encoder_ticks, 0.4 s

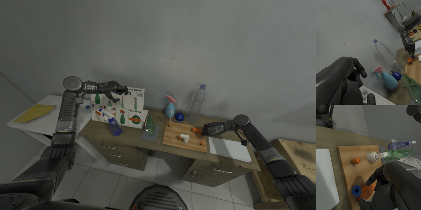R joints 33 39 -31 68 95 -76 -126, 496 -265 52, 44 24 -87, -43 90 3, 18, tips 15 24 124, 16 70 125, 6 44 73, -10 40 65, -22 39 59. L joints 34 34 4 90 92 -86 -51, 502 255 305, 24 -47 -85, -34 78 -53, 23, tips 16 -20 106, 17 -74 107, 6 -44 74, -10 -40 66, -21 -39 59. Torso joints 343. Base. Head 7 44. Camera 79 10 688, 71 9 -70, 12 -99 0
2421,2497,1698,2822,3125,1181,615,18,15,24,124,16,70,125,6,44,73,-10,40,65,-22,39,59,2430,2430,2096,3075,3097,1064,1464,23,16,-20,106,17,-74,107,6,-44,74,-10,-40,66,-21,-39,59,343,0,0,2048,2127,2545

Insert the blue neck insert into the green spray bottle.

2428,2472,1712,2730,3171,1123,421,19,15,23,124,16,71,125,6,44,74,-10,40,66,-21,39,60,2430,2430,2096,3074,3097,1064,1464,23,16,-20,106,16,-73,107,6,-44,74,-10,-40,66,-22,-39,59,343,0,0,2048,2127,2545
